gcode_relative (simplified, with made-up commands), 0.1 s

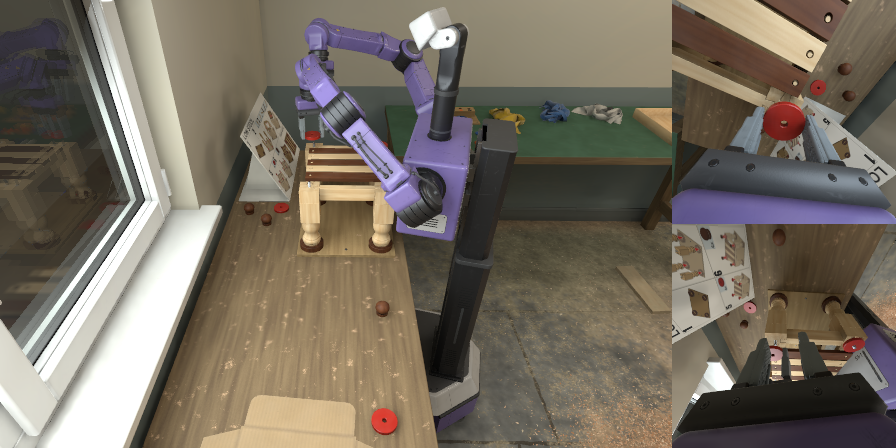R 475 -203 355, -10 31 -95, -88 -48 -6, 40. L 462 -78 282, 0 1 -100, 86 50 1, 54. Base. Camera 14 1183 897, 22 -77 -60, -96 -28 0

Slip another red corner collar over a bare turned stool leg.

T2 G91 G1 X-0.2 Y-0.5 Z-1.5 A0.0 B0.0 C0.0 S40.1
